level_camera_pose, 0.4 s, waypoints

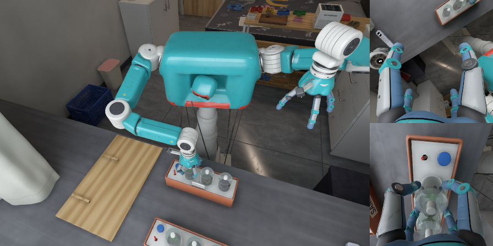R -14 844 504, 1 100 0, 89 -1 46, 58, tips 0 -35 123, 35 0 123, 0 36 124, -36 0 123. L 346 465 483, 0 100 0, -99 0 12, 126, tips 0 73 123, 73 0 123, 0 -73 123, -73 0 123. Base. Camera 967, -3 73 68, 100 4 0
R497711376501600500589499546058t500500500i500500500m500500500r500500500 L586616371500600500401500512126t500500500i500500500m500500500r500500500 B500500500

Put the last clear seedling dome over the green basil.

R497707376501600500589499546084t500486500i513500500m500513500r487500500
